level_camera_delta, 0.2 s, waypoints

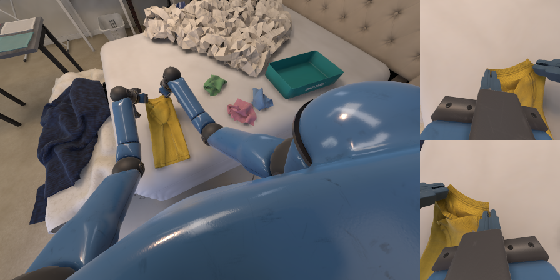R -252 597 624, -38 84 38, 60 -8 79, 5. L -371 596 590, 1 75 66, 100 5 -7, 2. Base. Camera 691, 0 88 47, 100 0 0

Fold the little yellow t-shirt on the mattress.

R504479488505500502502 L503478487505500501503 B500500500
